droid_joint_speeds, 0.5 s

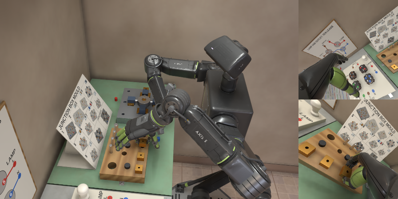R joints 91 11 -107 122 -132 91 -63, 373 25 84, 0 0 -100, 100 -1 0, 28, tips 15 25 124, 24 68 126, 6 68 125, -9 41 57, -21 41 52. L joints 12 114 31 103 112 -89 24, 353 390 471, 0 0 -100, -100 0 0, 96, tips 15 12 123, 21 -106 124, 4 -106 125, -13 -107 122, -28 -104 102. Torso joints 421. Base. Camera 278 1019 1173, 6 -77 -63, -99 -10 3

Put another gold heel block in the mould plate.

[0.24, -0.11, 0.01, -0.15, 0.70, 0.42, 0.97, 0.86, -0.001, 0.002, -0.001, 0.000, 0.000, 0.000, 0.000, 0.000, 0.000, -0.002, 0.002, -0.001, -0.001, 0.003, -0.002, 0.00, 0.00, 0.00, 0.00, 0.00, 0.00, 0.00, 0.00, 0.000, 0.000, 0.000, 0.000, 0.000, 0.000, 0.000, 0.000, 0.000, 0.000, 0.000, 0.000, 0.000, 0.000, 0.000, 0.000, 0.000, 0.000, 0.000]
